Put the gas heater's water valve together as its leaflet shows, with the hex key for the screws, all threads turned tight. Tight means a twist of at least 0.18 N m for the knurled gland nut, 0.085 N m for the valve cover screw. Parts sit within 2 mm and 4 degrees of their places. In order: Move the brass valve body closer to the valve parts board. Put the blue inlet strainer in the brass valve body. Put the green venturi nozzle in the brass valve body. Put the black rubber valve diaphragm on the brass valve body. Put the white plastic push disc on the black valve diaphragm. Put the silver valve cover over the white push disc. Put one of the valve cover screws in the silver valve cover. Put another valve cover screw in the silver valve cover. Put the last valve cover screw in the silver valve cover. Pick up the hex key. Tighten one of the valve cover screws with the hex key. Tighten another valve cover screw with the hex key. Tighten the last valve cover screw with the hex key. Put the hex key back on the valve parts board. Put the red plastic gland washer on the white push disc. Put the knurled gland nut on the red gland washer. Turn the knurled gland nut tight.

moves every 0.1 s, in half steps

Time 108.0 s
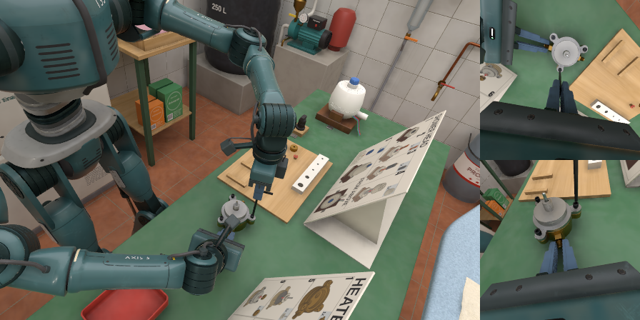C543 R510658350528560575594500465012e422605303 L523630360499600499515501599004e512573435

L498500500500380500500
L498502500500380500500
L500500498500378500500
L500500500500378502500
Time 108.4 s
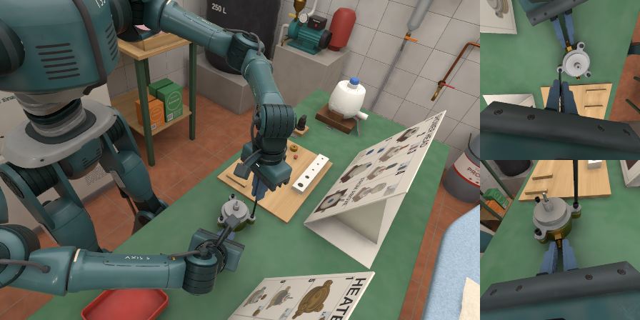C543 R510658350528560575594500465012e422605303 L523630360499600500433499575004e511576434

L500500500500378500500
L500500500500378500500
L498500500500380500500
L500500500500380500500
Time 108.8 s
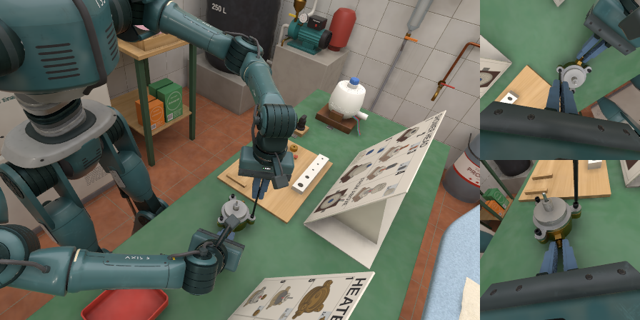C543 R510658350528560575594500465012e422605303 L523630360498600500400498496004e511578434

L500502500500378500500
L500500500500378500500
L498500500500378500500
L500500500500378500500
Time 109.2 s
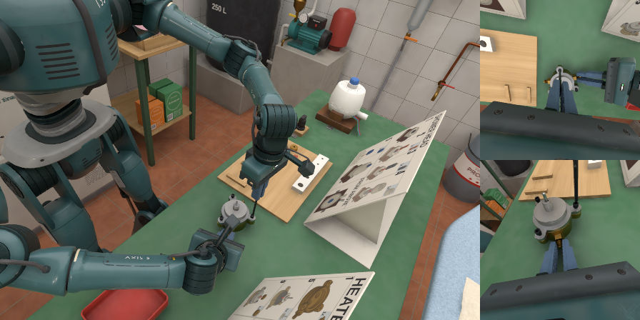C543 R510658350528560575594500465012e422605303 L523630360498600499440498420004e510581434

L500500500500378500500e492522498
L500500500500378500500
L498500500500380500500
L500500498500380500500
